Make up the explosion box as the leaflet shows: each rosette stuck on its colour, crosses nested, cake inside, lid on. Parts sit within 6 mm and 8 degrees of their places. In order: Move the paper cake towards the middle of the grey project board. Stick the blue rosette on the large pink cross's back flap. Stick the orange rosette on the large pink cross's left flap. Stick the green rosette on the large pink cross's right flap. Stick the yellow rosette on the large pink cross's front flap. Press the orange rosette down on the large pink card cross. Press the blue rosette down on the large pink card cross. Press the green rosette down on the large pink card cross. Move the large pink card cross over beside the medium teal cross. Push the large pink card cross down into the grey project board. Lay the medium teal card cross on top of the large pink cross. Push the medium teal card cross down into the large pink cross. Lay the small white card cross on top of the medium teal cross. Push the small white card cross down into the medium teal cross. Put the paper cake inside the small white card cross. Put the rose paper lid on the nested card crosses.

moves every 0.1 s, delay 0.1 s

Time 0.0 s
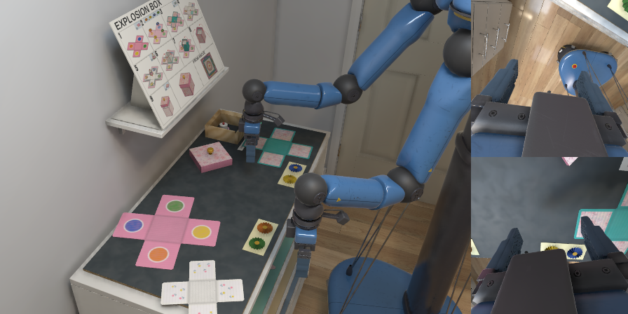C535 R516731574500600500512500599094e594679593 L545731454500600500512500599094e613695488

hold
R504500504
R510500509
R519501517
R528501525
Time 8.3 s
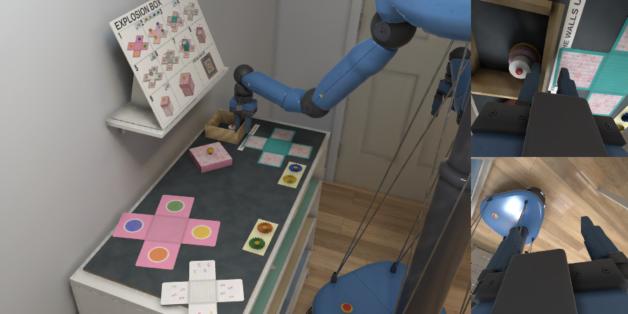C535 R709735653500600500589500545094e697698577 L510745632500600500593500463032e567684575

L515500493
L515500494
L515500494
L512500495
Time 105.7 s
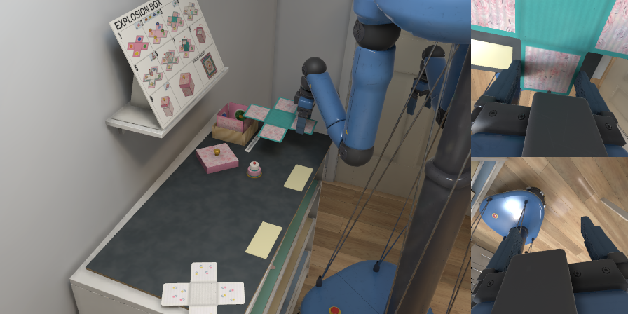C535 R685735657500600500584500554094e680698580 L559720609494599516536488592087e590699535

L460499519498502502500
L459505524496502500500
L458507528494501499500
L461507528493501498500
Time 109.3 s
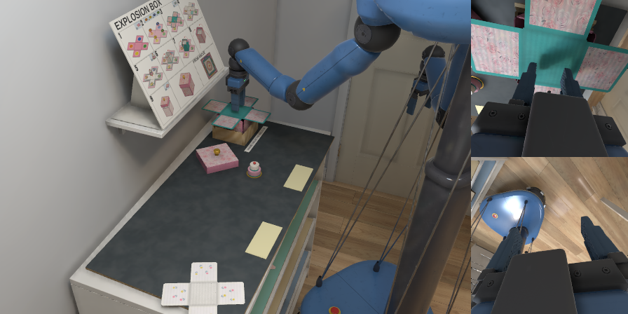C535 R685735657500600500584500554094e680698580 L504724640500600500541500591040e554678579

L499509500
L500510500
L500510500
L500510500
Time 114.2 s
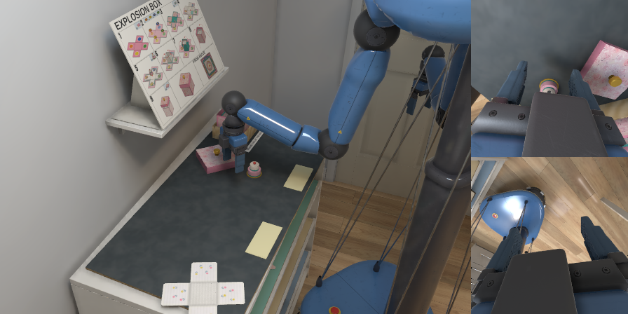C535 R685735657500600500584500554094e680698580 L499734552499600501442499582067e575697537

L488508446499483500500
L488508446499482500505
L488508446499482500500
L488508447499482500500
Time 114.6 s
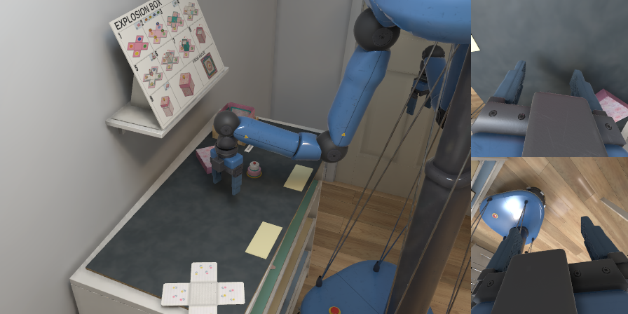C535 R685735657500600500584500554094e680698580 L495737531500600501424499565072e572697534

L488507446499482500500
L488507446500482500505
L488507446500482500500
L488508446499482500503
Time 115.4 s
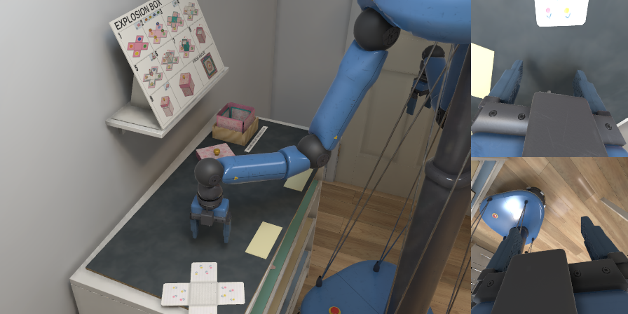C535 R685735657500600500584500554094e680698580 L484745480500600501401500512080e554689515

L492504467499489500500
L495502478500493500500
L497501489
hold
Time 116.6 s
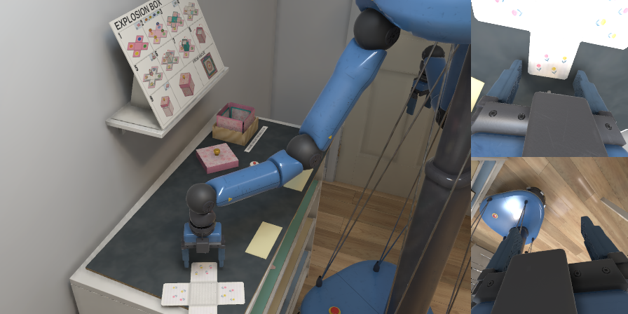C535 R685735657500600500584500554094e680698580 L481751466500600500400500497083e548684508

L501509500
L501505500
hold
L500502500500500500497
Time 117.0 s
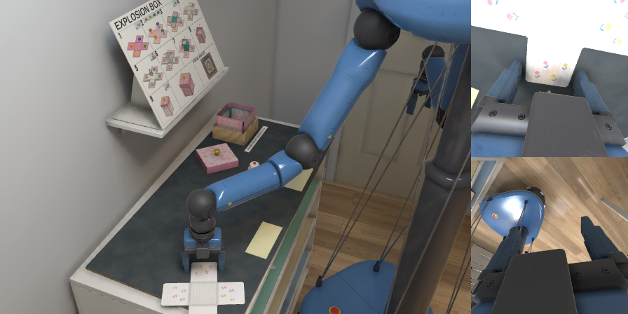C535 R685735657500600500584500554094e680698580 L481754466500600499400500497083e548684508

hold
hold
L500501500500500500497
hold
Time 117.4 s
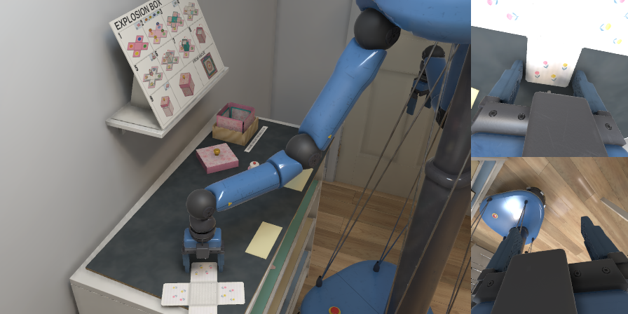C535 R685735657500600500584500554094e680698580 L481754466500600500400500497078e548684508

L500501500500500500497
hold
L500501500500500500497
hold
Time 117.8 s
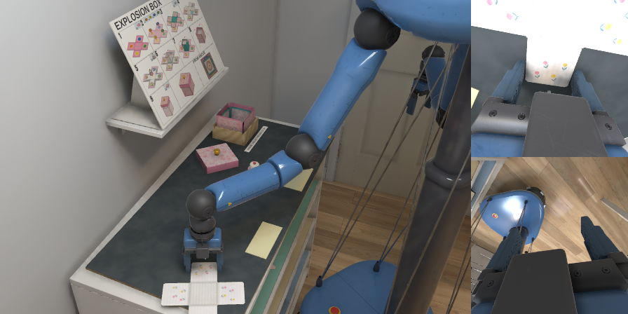C535 R685735657500600500584500554094e680698580 L481754466500600500400500497072e548684508

L500501500500500500497
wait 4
L500497500
L500491501
L501482505500501500500
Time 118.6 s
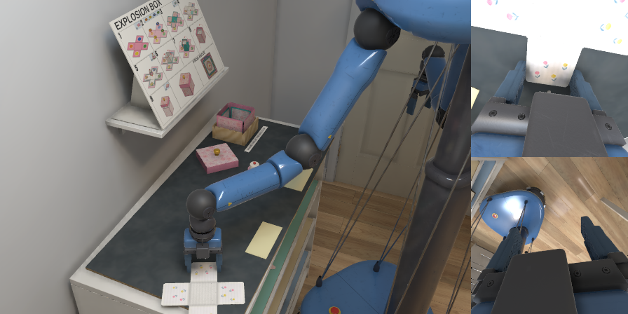C535 R685735657500600500584500554094e680698580 L481753466500600500400500497071e548684508

L502477512500504500500
L503476526500509500500
L504478540500514500500
L505482548500517500500
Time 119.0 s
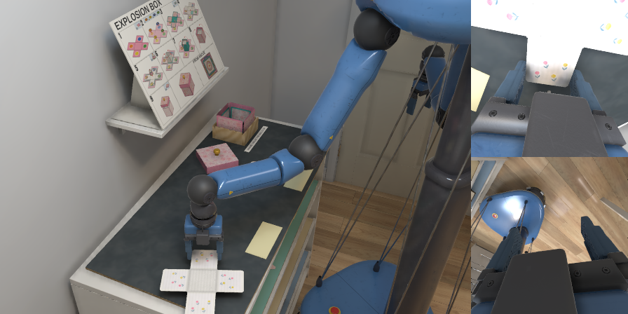C535 R685735657500600500584500554094e680698580 L482743474500600500400500507071e553688514

L505486551500518500500
L506488552500518499500
L506488553500518499500
L505488552501518500500
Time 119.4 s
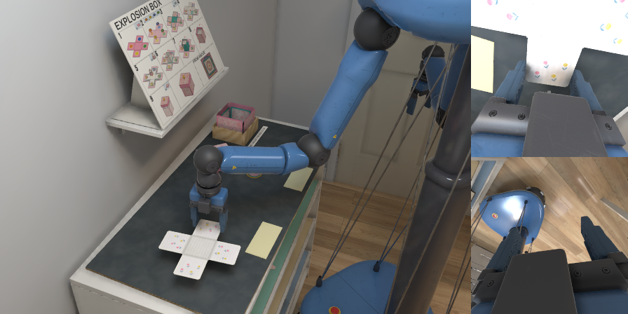C535 R685735657500600500584500554094e680698580 L485737497500600499406500533071e560693524

L505487552501518500500
L506487552500518499500
L506488552500518500500
L505488552500518502500
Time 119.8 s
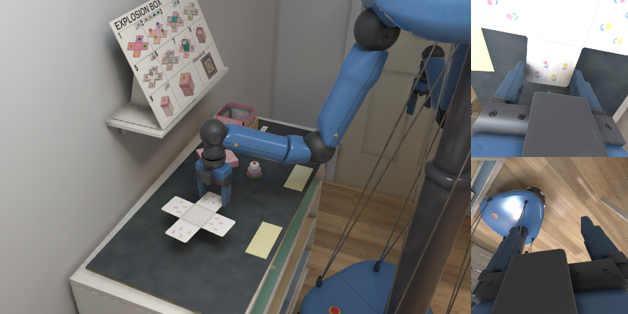C535 R685735657500600500584500554094e680698580 L487731520500600499419500558071e564695531

L505489552500518504500
L506490552501518505500
L508490552501518504500
L511492551501519503500
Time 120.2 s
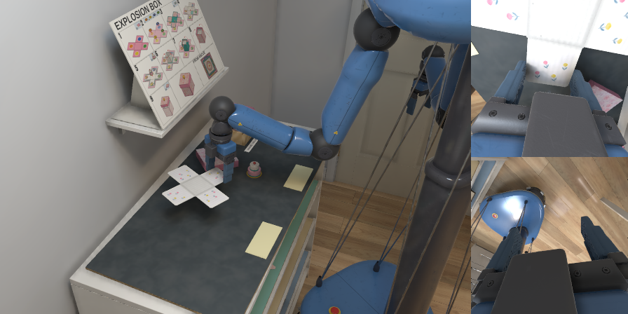C535 R685735657500600500584500554094e680698580 L490726543493600500438496578071e569696537

L513495551501519503500
L516497551501518502500
L518498551501518501500
L519499550500519500500
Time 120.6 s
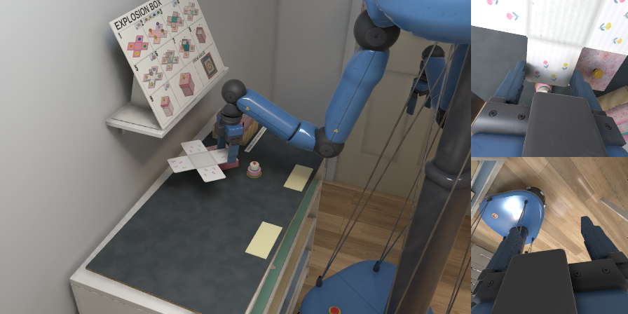C535 R685735657500600500584500554094e680698580 L497724566490599502463494593071e572697541

L520500549500519500500
L521500549500518500500
L521500550500518499500
L521500550500519498500
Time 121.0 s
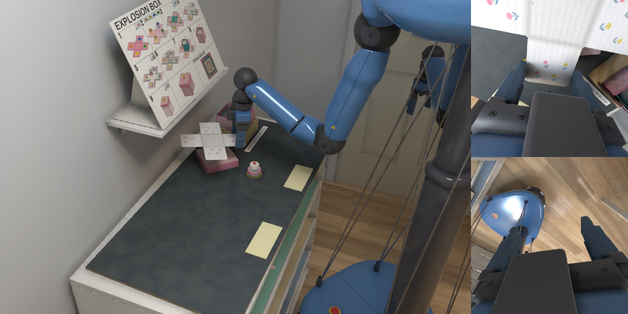C535 R685735657500600500584500554094e680698580 L506724588491599504491495599071e573696546

L521501549500519498500
L521501549499518499500
L521500548498518499500
L520499545498517498500
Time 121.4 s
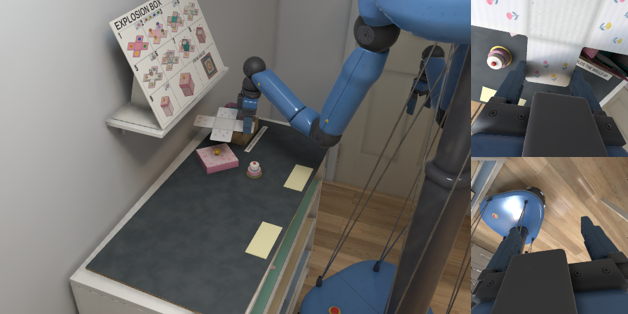C535 R685735657500600500584500554094e680698580 L516724610494600504520497598071e571694555

L517500539499515498500
L513500529499511498500
L509499519499507499500
L504499510
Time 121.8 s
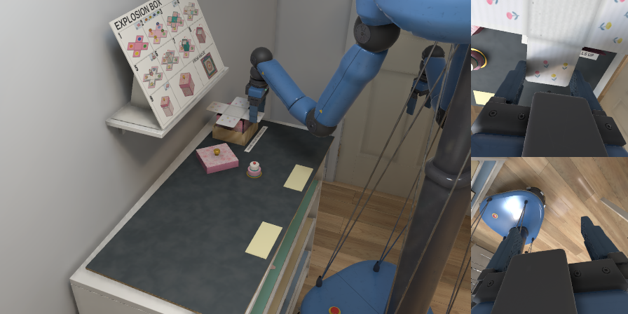C535 R685735657500600500584500554094e680698580 L523724625497600502539499592071e569691564

L501500503501501500500
L500500499
hold
hold
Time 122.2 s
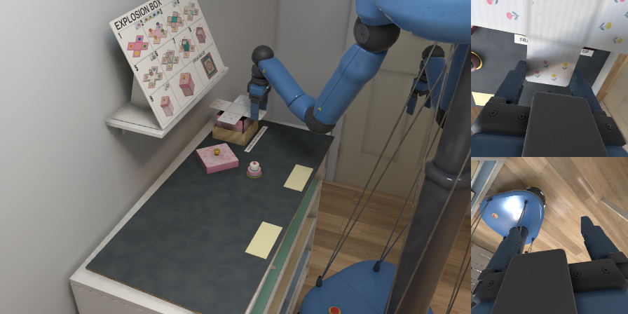C535 R685735657500600500584500554094e680698580 L523724627497600503541499591071e569691564

hold
L498500504499500499500
L497502509
L497504511499500498500
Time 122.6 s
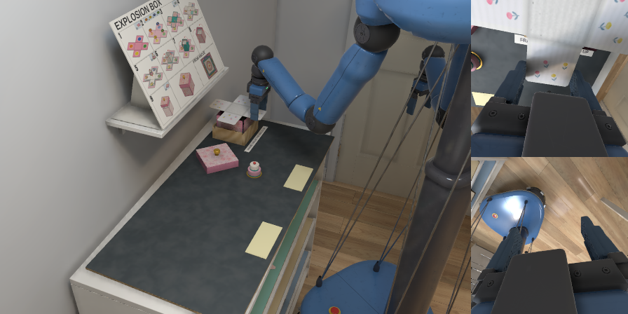C535 R685735657500600500584500554094e680698580 L523724628498600502541499591071e568690566

L497506511498500498500
L498507508
L499507504500500500512
L500505501
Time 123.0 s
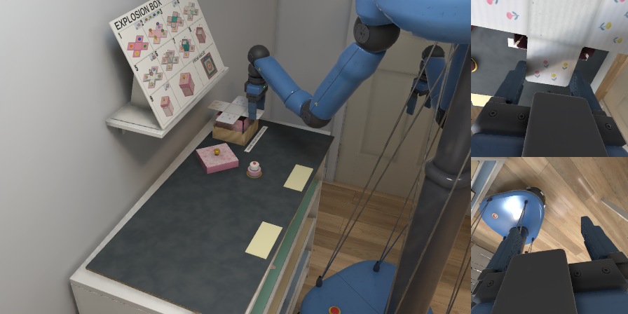C535 R685735657500600500584500554094e680698580 L522727632500600500541500591071e566688569

hold
hold
hold
hold
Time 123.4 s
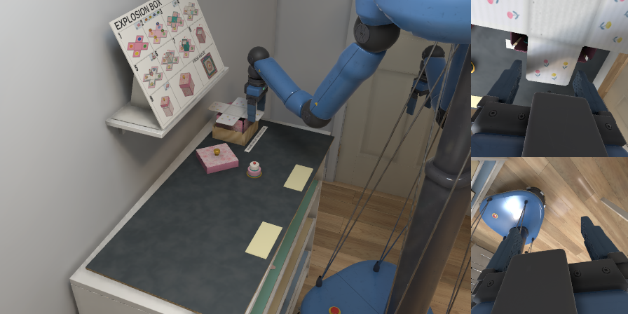C535 R685735657500600500584500554094e680698580 L522728632500600500541500591083e566689569

L499492500
L497486501500500500483
L488489505
L477495510500500500460
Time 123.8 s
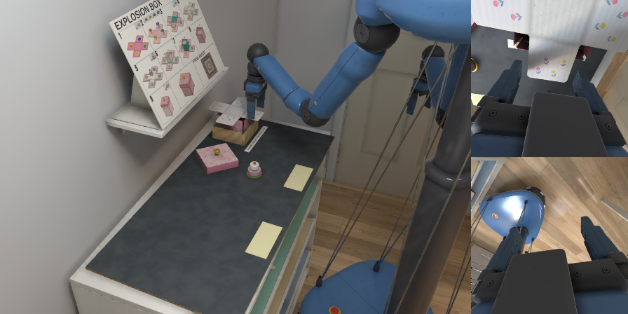C535 R685735657500600500584500554094e680698580 L519724633500600500541500591083e564687571

L468499514500499500460
L465501515500499500460
L471501513500500500471
L479500509
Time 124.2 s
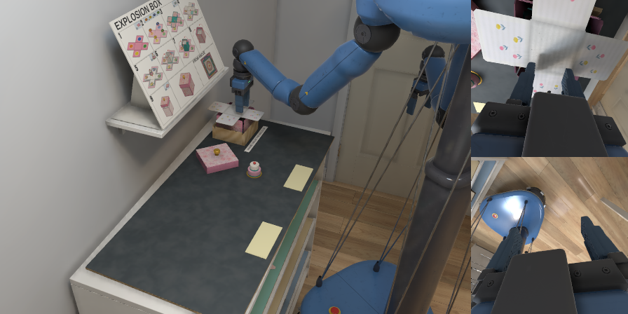C535 R685735657500600500584500554094e680698580 L505725639501600500540500592037e555679578

L490499504
hold
hold
hold
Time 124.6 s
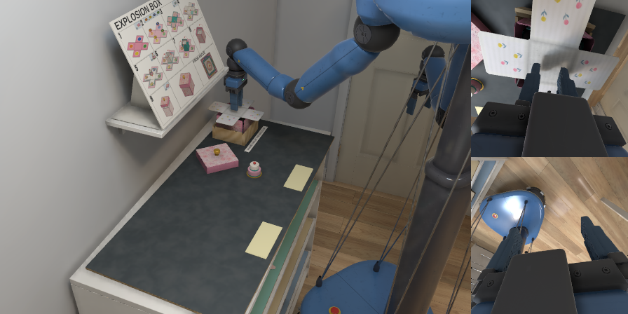C535 R685735657500600500584500554094e680698580 L503724641500600500540500592030e553677579

hold
L499500500
hold
hold
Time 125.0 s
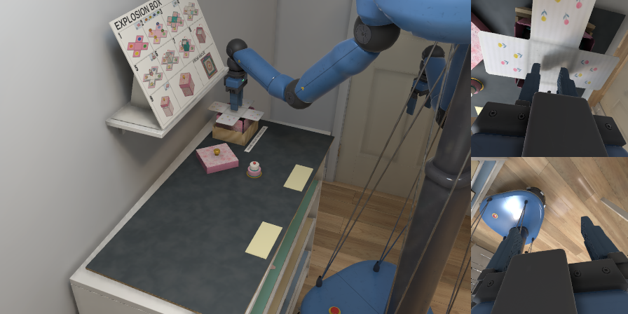C535 R685735657500600500584500554094e680698580 L503724641500600500540500592030e553677579

L501505500
L501510501
L500511501
L500511500
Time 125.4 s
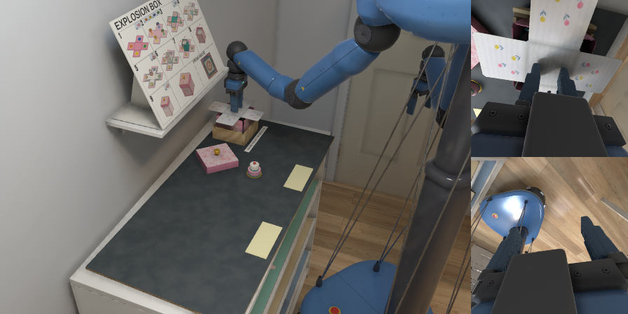C535 R685735657500600500584500554094e680698580 L503727641500600500540500592030e553678579

L500511499
L500512498
L501514498
L500515499
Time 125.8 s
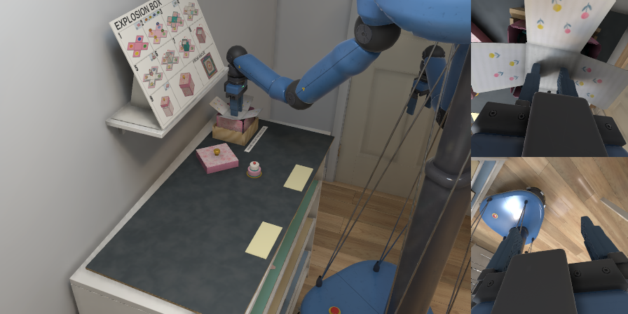C535 R686735657500600500584500554094e680698580 L503732641500600500540500592030e554678579

L500516499
L500516500
L500518500
L500520500
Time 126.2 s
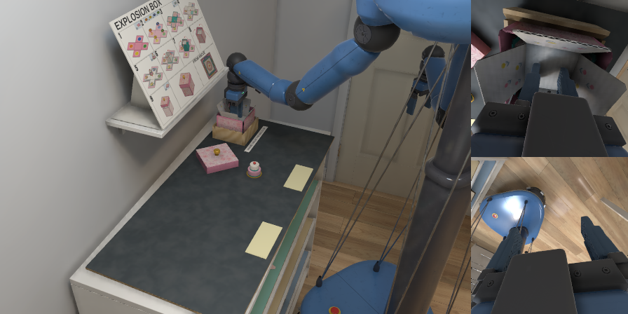C535 R685735657500600500584500554094e680698580 L503739640500600500540500591030e554678579

L500522499
L500521500
L499519500
L500516500
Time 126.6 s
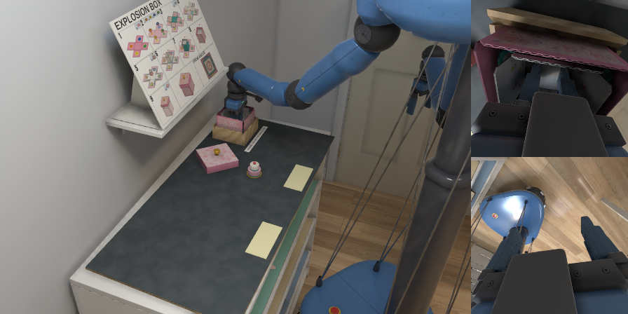C535 R685735657500600500584500554094e680698580 L503748640500600500540500592030e553678579

L500513500
L500510500
L500505500
L500503500
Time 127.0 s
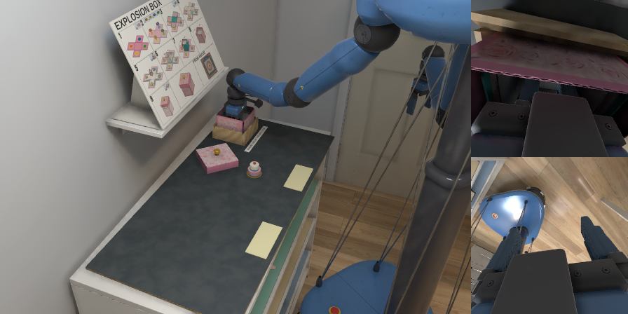C535 R685735657500600500584500554094e680698580 L503753640500600500540500592030e552677580

hold
hold
L500497500
L500490500
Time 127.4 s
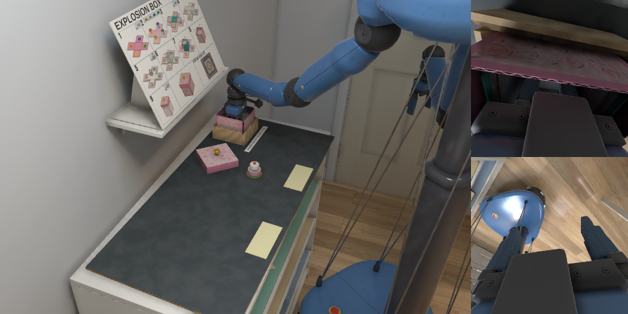C535 R685735657500600500584500554094e680698580 L503752640500600500540500592030e553677580

L500478500
L501468499
L501464500
L500463500
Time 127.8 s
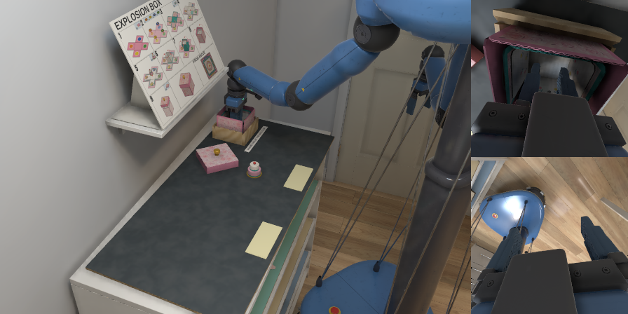C535 R685735657500600500584500554094e680698580 L503742640500600500540500592030e554678579

L500463500
L500465499
L503475494
L507485487499500500505
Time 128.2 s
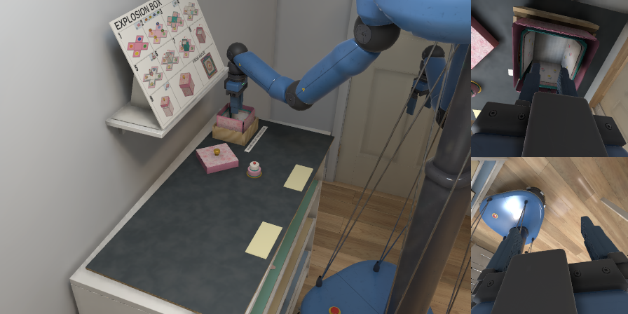C535 R685735657500600500584500554094e680698580 L504725639500600500540500592030e554679578

L513493476
L517497467500499500508
L518502459
L517507454500499500503
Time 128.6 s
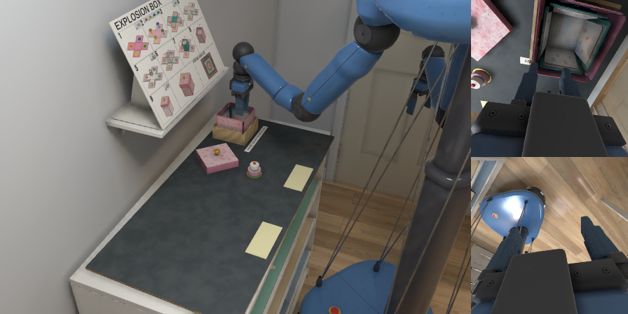C535 R685735657500600500584500554094e680698580 L510724626500600500539500592038e561687568

L514510452
L511512453
L508514453
L507515452499499499500
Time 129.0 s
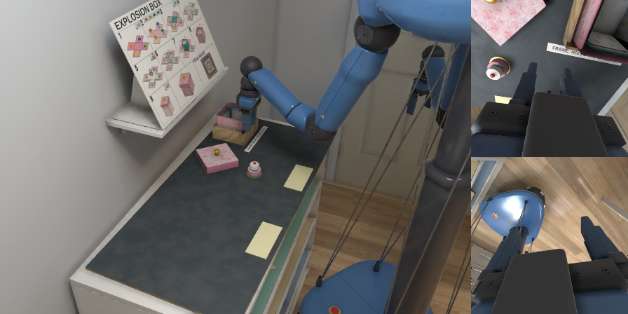C535 R685735657500600500584500554094e680698580 L515729604499600501539500592040e571695552

L506516452
L506515453500499500503
L505514458
L505512464
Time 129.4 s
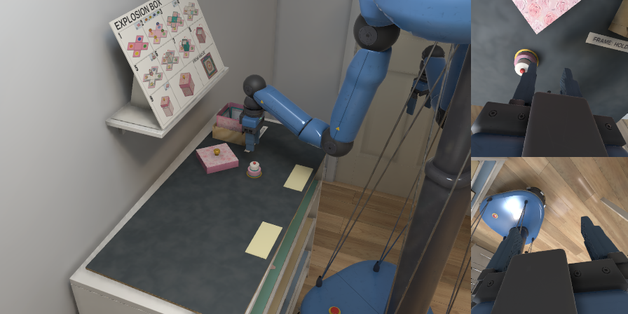C535 R685735657500600500584500554094e680698580 L518736584500600501537499593043e581698540

L504509473
L502506481
L501503491
L500501498
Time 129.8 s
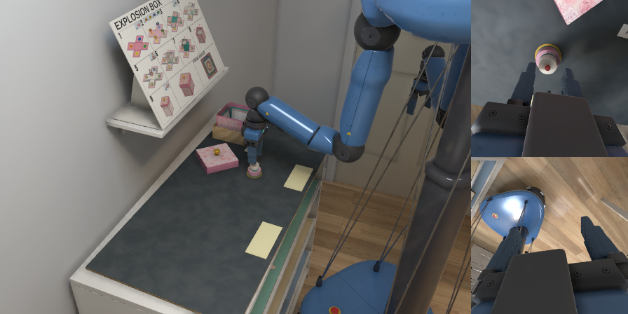C535 R685735657500600500584500554094e680698580 L519738575500600501537499593043e586699536

L500500500
hold
L500500500
L500505500499499500500
L500511500
